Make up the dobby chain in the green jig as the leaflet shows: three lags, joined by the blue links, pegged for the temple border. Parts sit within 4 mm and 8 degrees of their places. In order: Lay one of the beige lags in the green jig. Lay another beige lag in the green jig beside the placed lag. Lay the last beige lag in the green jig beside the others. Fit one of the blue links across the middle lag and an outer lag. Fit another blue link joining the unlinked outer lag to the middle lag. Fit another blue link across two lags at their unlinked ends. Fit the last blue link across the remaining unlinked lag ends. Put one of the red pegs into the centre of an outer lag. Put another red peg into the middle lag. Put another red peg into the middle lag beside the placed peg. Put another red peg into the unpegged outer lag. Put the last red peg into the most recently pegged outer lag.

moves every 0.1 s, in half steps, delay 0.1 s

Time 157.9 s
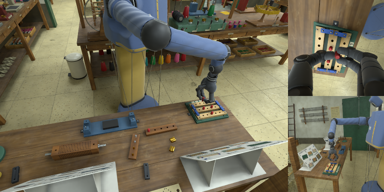C543 R606695447499600502463498593003t500486658i515511660m485512660e514567411

R590526555499496498500e588522548
R572534545499496498500e571526541
R553536533
R530536519
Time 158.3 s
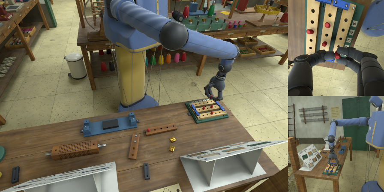C543 R625701458499600501460498591003t500486658i515511660m485512660e533572421

R514530510
R503514503
hold
hold
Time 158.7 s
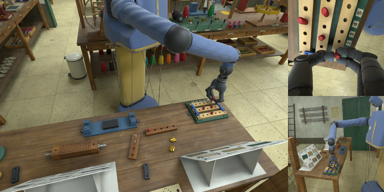C543 R629708460499600501459499591003t500486658i515511660m485512660e537577424

hold
R501506502498500499500
R501512502
R499514502
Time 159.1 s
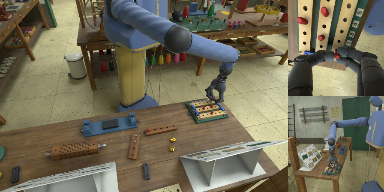C543 R629708460500600501459499591003t500486658i515511660m485512660e537577424

R499510502
hold
hold
R501498502
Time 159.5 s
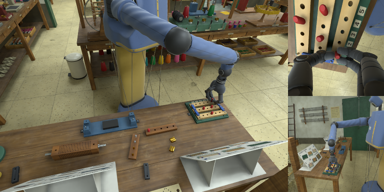C543 R629711460500600501459499591003t500486658i515511660m485512660e538579424

hold
hold
hold
R499502502
R499508502
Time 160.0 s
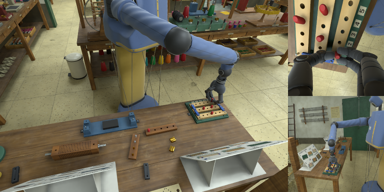C543 R629711460500600501459499591003t500486658i515511660m485512660e538579424

R499510502
R501508502
R501504502
hold
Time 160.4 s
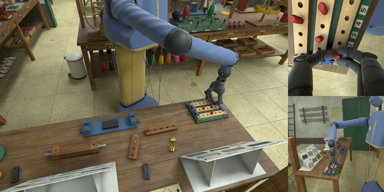C543 R629713460500600501459499591003t500486658i515511660m485512660e538580424

hold
Rt500501500i500500499m500499500
Rt500498500i500503500m500502500
Rt500495500i500506500m500505500
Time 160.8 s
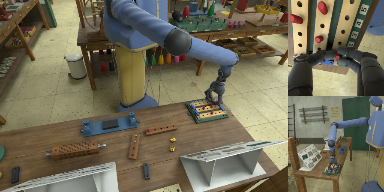C543 R629713460500600501459499591003t500486658i515511660m485512660e538580424

Rt500495500i500507500m500506500
Rt500496500m500505500
hold
hold
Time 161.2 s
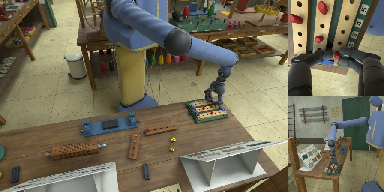C543 R629713460500600501459499591014t500481658i515518660m485517660e538580424

hold
R499488504t500499500m500501500
R499470504
R496450501
R489438496
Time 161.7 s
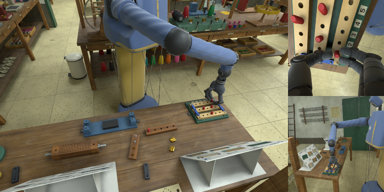C543 R629711460500600501459500591017t500480658i515519660m485519660e537579424

R467440484e467458477
R439446467500502500500
R415458455500504500500
R406472452
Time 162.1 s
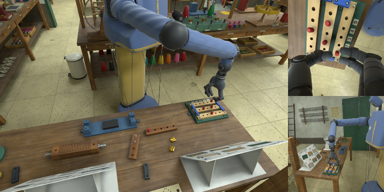C543 R622699456501600500460500592017t500479658i515519660m485519660e529570419

R404482452501504502500
R406486451501504502500e413486463
R406488451499504502500e410482466
R404490450499504502500
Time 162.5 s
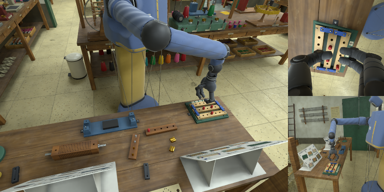C543 R602695446501600500462500593017t500479658i515519660m485519660e509566409

R403494449499504502500
R403494447500504500500
R404498450500504500500e398494477
R404498450499504502500
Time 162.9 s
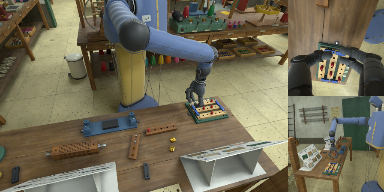C543 R581693434501600500465500594017t500479658i515519660m485519660e487564402

R406498452501504502500
R404500452501504502500
R403498449499504502500e397500494
R403500449500504500500e394498499
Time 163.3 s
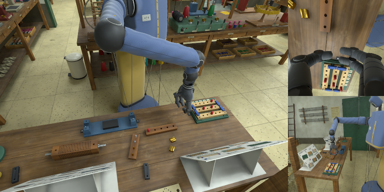C543 R561694424500600500468500595017t500479658i515519660m485519660e465563399

R406502451500504500500e401502503
R403502449499504502500e396506506
R406502451499504502500e399506509
R406508452499504502500e404510513
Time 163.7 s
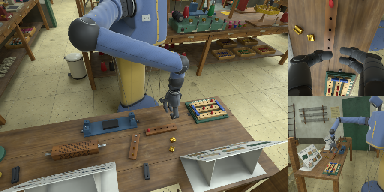C543 R540694412501600500471500596017t500479658i515519660m485519660e443563399

R406512451498504501500e407512516
R408516451498504499500e411510519
R419522458500504500500
R435528468
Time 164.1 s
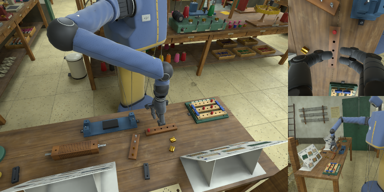C543 R520697401501600500473500596017t500479658i515519660m485519660e422564403

R455530478499502502500
R474526488
R491516495
R498506501
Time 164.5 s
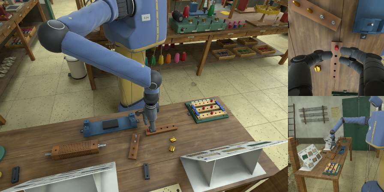C543 R510704396500600501475499597017t500479658i515519660m485519660e414568405

hold
hold
hold
R503514503
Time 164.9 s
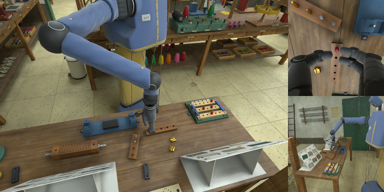C543 R509705396500600500475500597017t500479658i515519660m485519660e414568405

R506532502
R505540504
R503534503498500499500
R499528502
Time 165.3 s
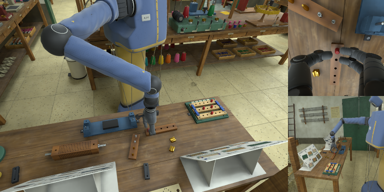C543 R510711396500600500475499597017t500479658i515519660m485519660e416571404

R499520502
R499510502
hold
hold
